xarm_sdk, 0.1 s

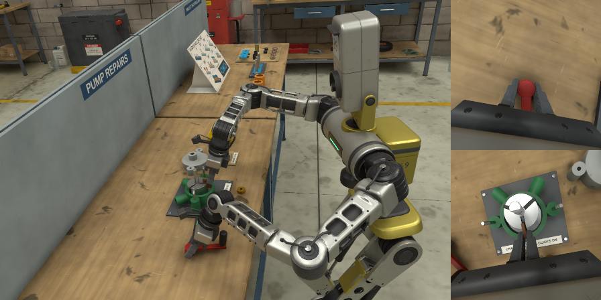R 507 -118 937, 28 -9 -96, -30 -95 0, 5. L 598 135 866, 52 -5 -85, -15 -99 -3, 31. Base. Camera 517 1006 1725, -5 -86 -51, -99 11 -8
right.set_servo_cartesian([507.5, -118.3, 936.9, -179.9, -17.1, -17.4])
right.set_gripper_position(36)
left.set_servo_cartesian([598.3, 135.2, 866.4, -177.9, -31.7, -10.0])
left.set_gripper_position(238)
base.move(0.0, 0.0, 0.0)

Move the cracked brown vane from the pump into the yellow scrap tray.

right.set_servo_cartesian([507.1, -121.4, 965.0, -179.9, -17.1, -17.9])
right.set_gripper_position(2)
left.set_servo_cartesian([598.3, 135.3, 866.5, -177.9, -31.5, -10.0])
left.set_gripper_position(160)
base.move(0.1, 0.0, 0.0)
